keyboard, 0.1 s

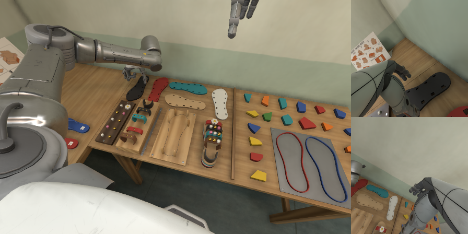R 139 140 398, 0 100 0, 41 0 91, 104, tips 9 -10 133, 25 112 135, 7 113 135, -11 113 131. L -211 526 675, -3 100 0, 96 2 -26, 82, tips 11 -3 135, 26 -102 136, 6 -102 135, -11 -43 71. Base. Head 24 52. Camera 577, 0 79 62, 100 0 0

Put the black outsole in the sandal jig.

L> f1
